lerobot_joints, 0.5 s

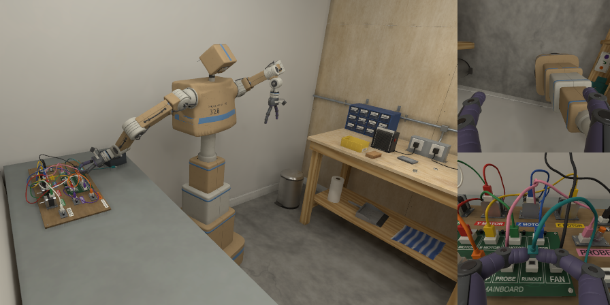R joints -24 67 -111 79 -14 -73 -27, -306 -728 55, -27 -89 -37, -96 30 0, 6, tips 0 -13 129, 0 10 130. L joints 130 40 -104 123 -84 32 -99, 313 262 295, 0 0 -100, 0 -100 0, 126, tips 0 75 146, 0 -74 147. Torso joints 632. Base. Camera 1184 -1415 814, -54 75 -38, 80 60 6
{"right_j1.pos": -23.6, "right_j2.pos": 67.0, "right_j3.pos": -110.8, "right_j4.pos": 79.1, "right_j5.pos": -14.5, "right_j6.pos": -73.0, "right_j7.pos": -26.6, "right_grip.pos": 5, "right_thumb_x.pos": 0.0, "right_thumb_y.pos": -12.7, "right_thumb_z.pos": 129.1, "right_index_x.pos": 0.0, "right_index_y.pos": 9.7, "right_index_z.pos": 130.0, "left_j1.pos": 129.9, "left_j2.pos": 40.1, "left_j3.pos": -104.2, "left_j4.pos": 123.4, "left_j5.pos": -83.7, "left_j6.pos": 31.6, "left_j7.pos": -98.7, "left_grip.pos": 100, "left_thumb_x.pos": 0.0, "left_thumb_y.pos": 74.6, "left_thumb_z.pos": 146.0, "left_index_x.pos": 0.0, "left_index_y.pos": -74.0, "left_index_z.pos": 146.6, "t1.pos": 632.1, "forward.pos": 0.0, "left.pos": 0.0, "turn_left.pos": 0.0}

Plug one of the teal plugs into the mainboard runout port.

{"right_j1.pos": -14.3, "right_j2.pos": 68.6, "right_j3.pos": -134.8, "right_j4.pos": 80.6, "right_j5.pos": 13.9, "right_j6.pos": -65.0, "right_j7.pos": -37.2, "right_grip.pos": 0, "right_thumb_x.pos": 0.0, "right_thumb_y.pos": 3.3, "right_thumb_z.pos": 118.7, "right_index_x.pos": 0.0, "right_index_y.pos": -15.5, "right_index_z.pos": 111.6, "left_j1.pos": 129.8, "left_j2.pos": 40.1, "left_j3.pos": -104.2, "left_j4.pos": 123.4, "left_j5.pos": -83.7, "left_j6.pos": 31.6, "left_j7.pos": -98.7, "left_grip.pos": 100, "left_thumb_x.pos": 0.0, "left_thumb_y.pos": 74.6, "left_thumb_z.pos": 146.0, "left_index_x.pos": 0.0, "left_index_y.pos": -74.0, "left_index_z.pos": 146.6, "t1.pos": 632.5, "forward.pos": 0.0, "left.pos": 0.0, "turn_left.pos": 0.0}
